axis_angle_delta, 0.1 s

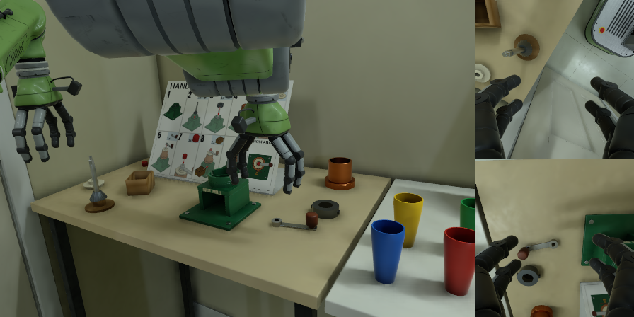R 527 -42 913, -1 0 -100, 11 99 0, 95, tips 18 -55 147, 18 57 147, -18 57 147, -18 -56 147. L 413 403 977, 0 0 -100, -92 -40 0, 90, tips 18 54 147, 18 -52 147, -18 -53 147, -18 52 147. Base. Camera -73 -294 1160, 85 44 -30, 44 -90 -6

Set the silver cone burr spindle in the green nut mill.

right position: 2.8 -2.3 -1.4; rotation: 0.08 -0.26 -0.96 1.6; gripper: 8.3; thumb: 0.0 0.7 0.0; index: 0.0 -0.5 0.0; middle: 0.0 -0.5 0.0; ring: 0.0 0.5 0.0
left position: 1.3 -0.1 -0.2; rotation: 0.00 0.00 -1.00 11.5; gripper: 7.6; thumb: 0.0 -0.9 0.0; index: 0.0 0.4 0.0; middle: 0.0 0.4 0.0; ring: 0.0 -0.4 0.0
